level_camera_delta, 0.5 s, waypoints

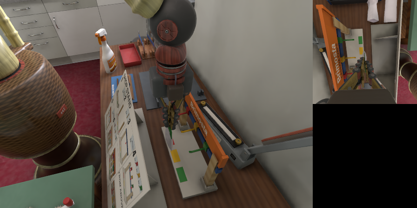R 17 392 314, -2 100 0, -98 -2 -21, 2. Base. Camera 1253, -4 71 70, 100 5 0

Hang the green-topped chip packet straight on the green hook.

R534519423499499499499 B500500500
